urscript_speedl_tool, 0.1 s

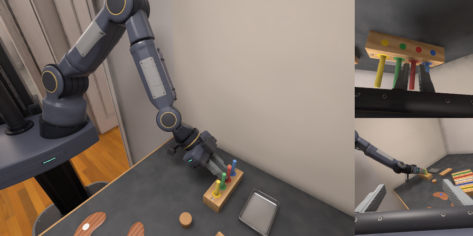R -386 221 160, 94 7 33, 29 30 -91, 110. L 122 426 335, 68 65 -34, 45 1 89, 17. Camera 483, -2 56 83, 100 3 0

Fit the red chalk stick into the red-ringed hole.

speedl(in_tool([0.000, 0.000, 0.000, 0.00, 0.00, 0.00]), a=5) # right
rq_move(0) # right
speedl(in_tool([0.007, 0.000, -0.086, 0.00, 0.00, 0.00]), a=5) # left
rq_move(215) # left
